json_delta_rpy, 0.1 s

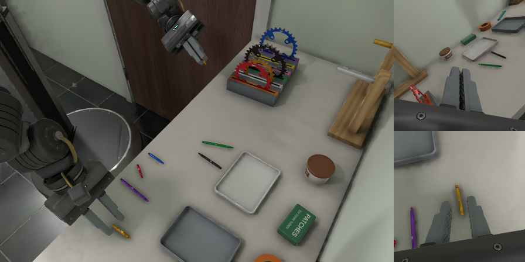R 360 -668 36, 40 -31 -87, -61 -79 0, 24. L 571 -301 139, 42 -89 -17, -73 -22 -64, 3. Camera 527 -906 594, 3 63 -78, 100 -8 -3

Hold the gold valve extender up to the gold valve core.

{"right": {"position": {"x": 0.7, "y": -0.6, "z": -3.0}, "rotation": {"roll": 0.0, "pitch": -0.1, "yaw": -0.2}, "grip": 0.12}, "left": {"grip": 0.00}}
